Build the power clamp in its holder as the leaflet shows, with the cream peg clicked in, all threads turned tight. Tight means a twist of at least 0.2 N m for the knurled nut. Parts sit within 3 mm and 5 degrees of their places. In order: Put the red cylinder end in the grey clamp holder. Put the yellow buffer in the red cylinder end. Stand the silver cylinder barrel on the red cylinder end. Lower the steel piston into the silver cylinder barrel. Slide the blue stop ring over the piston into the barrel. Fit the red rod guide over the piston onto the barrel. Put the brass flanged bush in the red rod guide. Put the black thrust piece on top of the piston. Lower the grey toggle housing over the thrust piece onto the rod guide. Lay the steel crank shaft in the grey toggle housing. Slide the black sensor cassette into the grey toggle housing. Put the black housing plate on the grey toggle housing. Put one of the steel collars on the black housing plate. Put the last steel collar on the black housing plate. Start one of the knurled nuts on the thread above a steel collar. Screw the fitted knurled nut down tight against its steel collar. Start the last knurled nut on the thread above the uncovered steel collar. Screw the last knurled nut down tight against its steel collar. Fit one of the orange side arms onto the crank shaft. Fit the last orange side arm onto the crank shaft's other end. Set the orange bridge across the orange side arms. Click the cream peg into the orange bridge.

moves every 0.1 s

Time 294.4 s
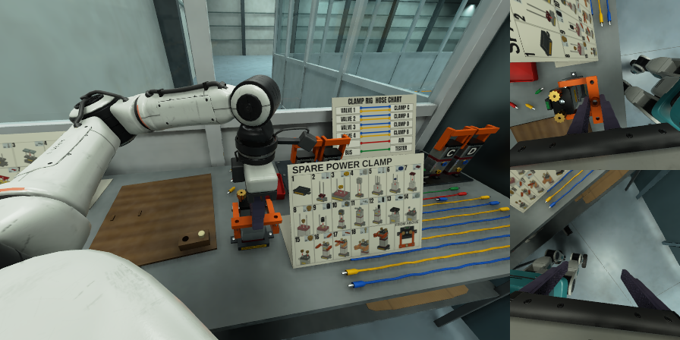C536 R588555222500600500580500440128e611521158 L499585319501600500513500401024e427532337 E536536

L500505500
L500505500
L500505500
L500506500
L500506500
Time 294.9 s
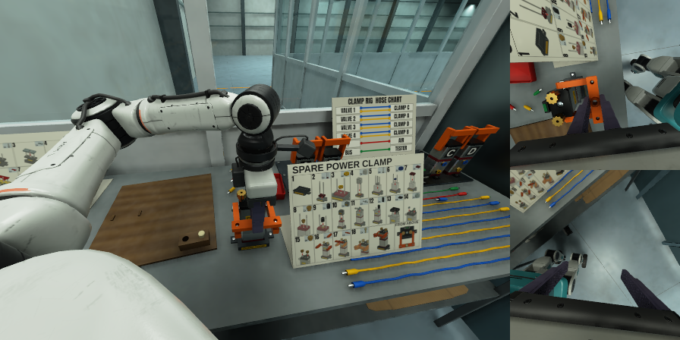C536 R588555222500600500580500440128e611521158 L499588319501600500512500401024e427533337 E536536

L500506500
L500505500
hold
hold
L501501500500500500511
hold
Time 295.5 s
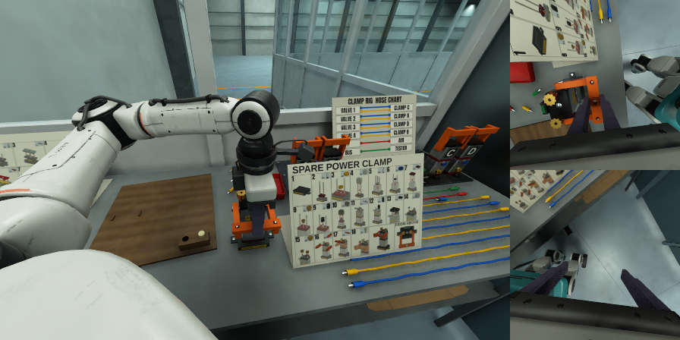C536 R588555222500600500580500440128e611521158 L499590319500600500512500401024e427534337 E536536

hold
hold
L500498500
L499489500
L497478501500502500500
